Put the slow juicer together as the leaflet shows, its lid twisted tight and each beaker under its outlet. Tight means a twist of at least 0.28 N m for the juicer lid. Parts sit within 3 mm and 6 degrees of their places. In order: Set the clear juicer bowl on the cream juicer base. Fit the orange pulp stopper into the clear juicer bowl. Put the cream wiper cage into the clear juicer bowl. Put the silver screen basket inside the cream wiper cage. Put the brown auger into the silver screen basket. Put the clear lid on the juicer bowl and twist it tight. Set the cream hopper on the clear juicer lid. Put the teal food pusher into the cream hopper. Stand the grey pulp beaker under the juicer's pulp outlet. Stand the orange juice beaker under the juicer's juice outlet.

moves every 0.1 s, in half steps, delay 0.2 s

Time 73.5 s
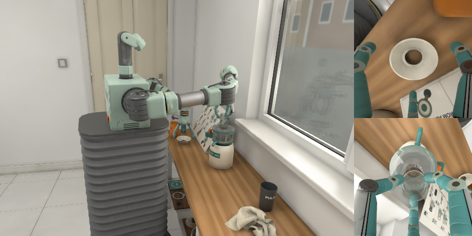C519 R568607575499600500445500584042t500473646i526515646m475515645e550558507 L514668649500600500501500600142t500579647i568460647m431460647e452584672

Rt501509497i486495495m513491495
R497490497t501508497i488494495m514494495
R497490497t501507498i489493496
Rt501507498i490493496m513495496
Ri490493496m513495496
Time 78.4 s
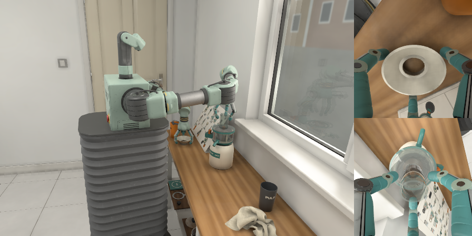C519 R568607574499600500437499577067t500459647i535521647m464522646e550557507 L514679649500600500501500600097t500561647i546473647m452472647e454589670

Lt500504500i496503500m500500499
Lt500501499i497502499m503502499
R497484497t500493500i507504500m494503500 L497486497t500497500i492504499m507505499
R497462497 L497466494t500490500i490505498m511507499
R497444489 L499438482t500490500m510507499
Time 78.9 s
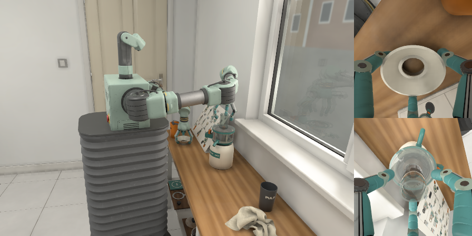C519 R568607574499600500436499577075t500454647i539523647m460523646e550557507 L514679649500600500501500600084t500557647i539478647m459476646e454589670

R498438474e497470491 L500414465i491505499
R500442448e504472460 L504398449i492505499e520452503
R499446418e509474431 L509390439t500494500m509507499e524448502
R500458392 L512388434e531452495
R500478381500500500500 L515390431e540450490
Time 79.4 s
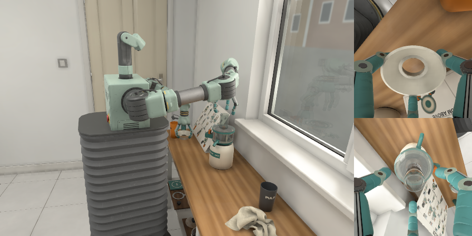C519 R568596570499600500436499577089t500447647i546526647m455526646e549551503 L514664643501600500501500600078t500554647i536479646m461477646e454582671

R499502380 L517392431
R497524384 L522392430
R499544391 L526396429
R500558401 L530398427
R499562421 L536400427
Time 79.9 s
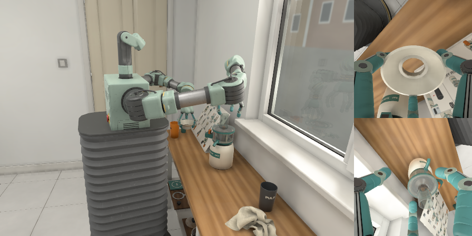C519 R569593544500600500436499577089t500447647i546527647m455526646e551550477 L519638628500600500501500600078t500554647i536479646m461478646e462570669

R497556445 L540404426
R498540469 L546408423i493506499m509508499
L550412422
L556416422
L562422422
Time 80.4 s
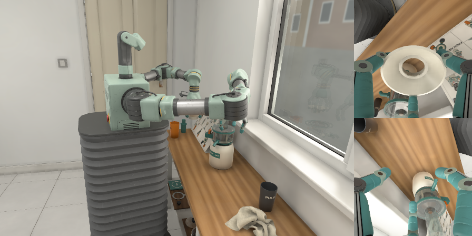C519 R569606527499600500436499577089t500447647i546527647m455526646e550559460 L528615610500600501501499600078t500554647i536479646m461478646e478557660

L567430423
L576438423
L583448424m508508499
L591458425
R497498500 L591472430
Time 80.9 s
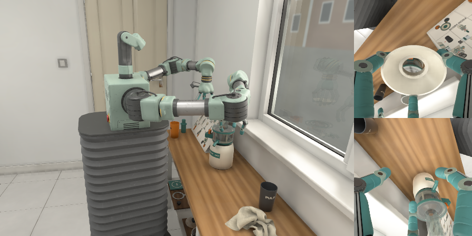C519 R569607527499600500436499577089t500447647i546527647m455526646e550560460 L544598592500600500501500600078t500555647i536480646m461478646e494545641

L589488437
L571504455
L543520476
L516524493
L503516503
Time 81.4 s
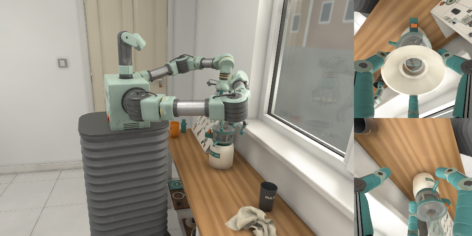C519 R569607526499600500436499577089t500447647i546527647m455526646e550560460 L566593576499600500501500600078t500555647i536480646m461479646e508541616

L497504503
Li494505499m508508499
hold
hold
hold
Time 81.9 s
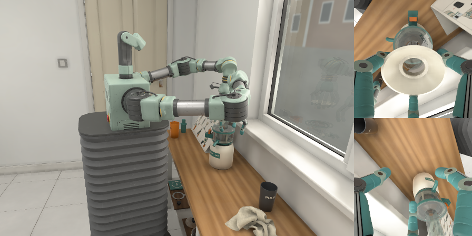C519 R569607527499600500436499577089t500447647i546527647m455526646e550560460 L568596575500600500501500600078t500555647i536480646m461479646e509544614

R497496503 L494498503
R497496506 L493498504
hold
L496496504
R496498501 Li495505500
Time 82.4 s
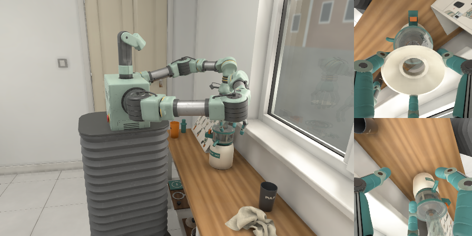C519 R569607527499600500436499577089t500447647i546527647m455526646e550560460 L568596575500600500501500600078t500555647i536480646m461479646e509544614

hold
L496498501
L496504501497500500500
L494512500494500500500
L496516501
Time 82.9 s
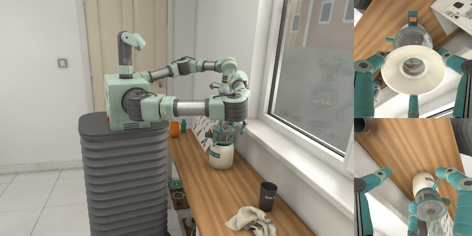C519 R569607527499600500436499577089t500447647i546527647m455526646e550560460 L568596575500600500501500600078t500555647i537480646m461479646e509544614

L496518501
L497518500
L497520500
L496512501
hold
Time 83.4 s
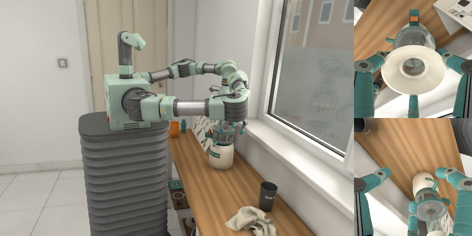C519 R569607527499600500436499577089t500447647i546527647m455526646e550560460 L568601575500600498501502600078t500555647i537480646m461479646e509547616

L496498501i495506499m507507499
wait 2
Lt500496500i497502500m504504500
Lt500499500i500499500m500500501
Lt500501500i501499500m499499500
Lt500502500i502499500m498499500
Lt500504500i503499500m497499499
Lt500507500i510494500m490494500
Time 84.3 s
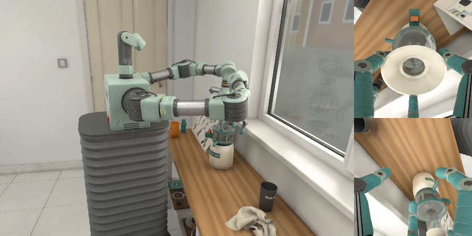C519 R569607527499600500436499577089t500447647i546527647m455526646e550560460 L568602575500600498501502600082t500557646i538480646m459478647e509548616

Lt500516500i520487500m482489500
Lt500522500i524484500m478486500
Lt500514501i519488500m483489500
Lt500506500
Lt500498500
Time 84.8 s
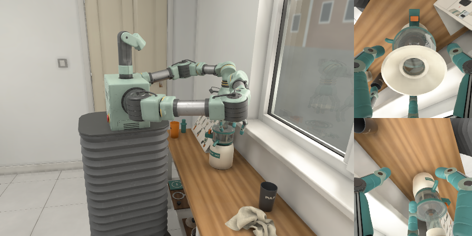C519 R569607527499600500436499577089t500447647i546527647m455526646e550560460 L568602575500600498501502600129t500578647i560466647m439466647e509548616

Li501499500
Lt500498500
hold
Lt500499500
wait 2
L496472501t500492500i493504500m507504500
L496450504t500489500i490506500m510506500
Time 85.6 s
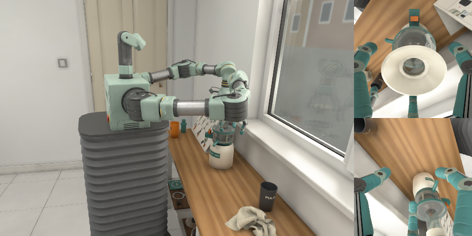C519 R569607527499600500436499577089t500447647i546527647m455526646e550560460 L568602575500600498501502600138t500577647i567462647m433462647e509548616

L497440514t500490500i490505500m510505500
L495450530t500493500i491505500m509505500
L491462563t500495500i490505500m510505500
L489474593t500496500i491506500m510506500
L484484614t500494500i491506500m510506500
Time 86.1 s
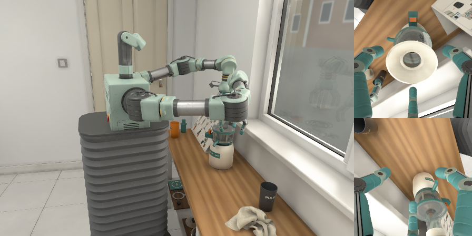C519 R569607527499600500436499577089t500447647i546527647m455526646e550560460 L568593577500600498501502600114t500565647i556468647m444468647e508542616

L478492620t500493500i490506500m510506500
L474500621t500492500i490506500m510506500
L471506618t500492500i496502500m504502500
L469512615t500492500i495502500m504503500
L464518614t500492500m503502500
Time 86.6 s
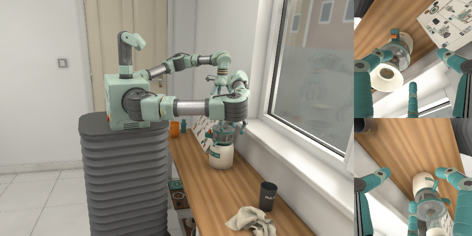C519 R569607527499600500436499577089t500447647i546527647m455526646e550560460 L565590602500600498501502600084t500556647i541476647m459476647e499540631

L463524612t500500499i498501499m502501499
L460530612t500497499i493505499m508504499
L457536609t500496500i499501500m501500500
L458540606503498500500t500495500
L455544603t500499500i501499500m499499500
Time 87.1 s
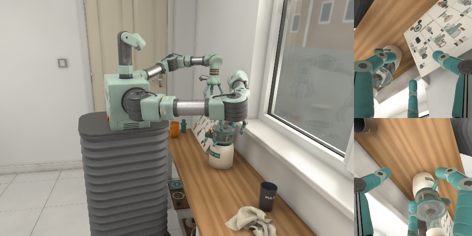C519 R569607527499600500436499577089t500447647i546527647m455526646e550560460 L557595630500600498501502600072t500548647i536479646m464479646e488543648

L453546599t500498500i501499500m498499500
L452550598i501499500
L452554595
L449556592
L448558591
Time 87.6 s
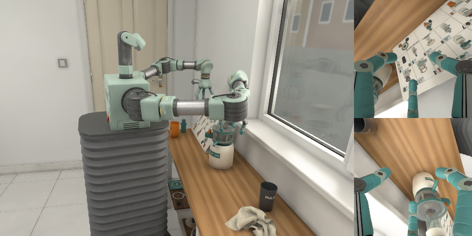C519 R569607527499600500436499577089t500447647i546527647m455526646e550560460 L546606655500600499501501600068t500543647i536479647m464479646e475550660

L447562586
L447566583
L446568579
L444570578
L444572575
